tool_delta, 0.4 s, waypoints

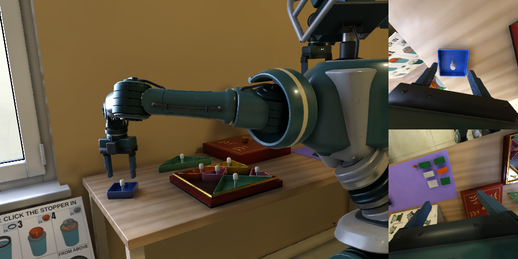R 463 84 1277, 0 100 0, -88 0 -48, 110. L -255 335 1017, 0 100 0, 96 0 -27, 72. Base. Camera 404, -1 20 98, 100 6 0

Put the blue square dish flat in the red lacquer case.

R501500500 L501497523500501501448 B500500500
